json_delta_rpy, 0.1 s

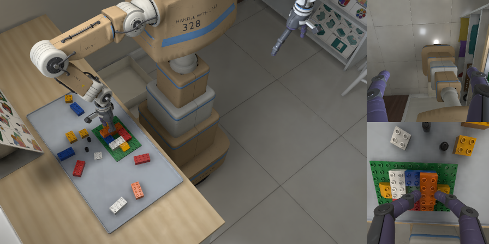R 58 -447 73, 0 0 -100, -100 -2 0, 21, tips 0 -19 147, 0 19 147. L 383 143 485, 0 0 -100, 0 -100 0, 126, tips 0 75 146, 0 -74 147. Base. Camera 878 -799 1458, -39 38 -84, 62 78 6

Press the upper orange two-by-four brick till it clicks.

{"right": {"grip": 0.07, "thumb": {"thumb_x": 0.0, "thumb_y": 5.2, "thumb_z": -2.8}, "index": {"index_x": 0.0, "index_y": -8.3, "index_z": -4.5}}}
